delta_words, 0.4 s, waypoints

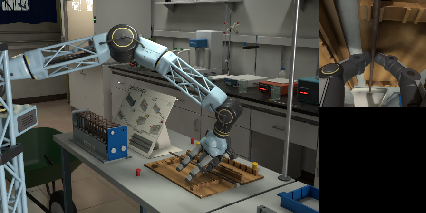R 185 594 1474, -22 92 34, -83 0 -56, 1, tips 0 -14 175, 30 118 162, 0 11 177, -30 118 162. Base. Camera 621, 0 23 97, 100 0 0

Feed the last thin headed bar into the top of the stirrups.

R up 4 close 1t500520490i500487508m500470483r500487508
